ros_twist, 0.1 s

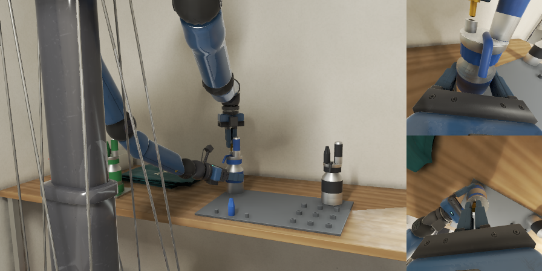R 666 2 1037, 0 0 -100, 68 -73 0, 11. L 657 -15 915, 83 -49 -26, -51 -86 0, 71. Base. Camera -775 -730 1338, 85 51 -16, 51 -86 -3

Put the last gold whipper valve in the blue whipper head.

right_twist: {linear: {x: 0.000, y: -0.002, z: -0.026}, angular: {x: 0.00, y: 0.00, z: 0.00}}
right_gripper: {position: 0.006}
left_twist: {linear: {x: 0.000, y: 0.000, z: 0.000}, angular: {x: 0.00, y: 0.00, z: 0.00}}
left_gripper: {position: 0.060}
cmd_vel: {linear: {x: 0.000, y: 0.000}, angular: {z: 0.00}}
